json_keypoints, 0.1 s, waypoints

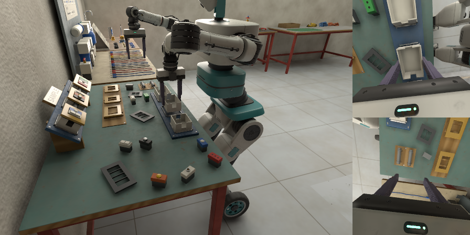R 430 -420 189, 0 -1 -100, 100 4 0, 88. L 315 53 65, 0 0 -100, -100 -3 0, 71. Base. Camera 531 987 508, -22 -85 -49, -97 25 -1
{"right": {"points": [429.3, -418.9, 309.4, 375.7, -422.0, 189.2, 483.6, -417.3, 189.6]}, "left": {"points": [315.5, 53.1, 185.5, 269.7, 51.8, 65.6, 360.6, 54.7, 65.4]}, "base": [0.0, 0.0, 0.000]}

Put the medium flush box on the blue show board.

{"right": {"points": [429.2, -418.1, 309.1, 375.4, -420.4, 189.0, 483.4, -417.2, 189.3]}, "left": {"points": [316.3, 52.9, 177.0, 275.6, 52.2, 57.1, 356.6, 53.9, 56.9]}}
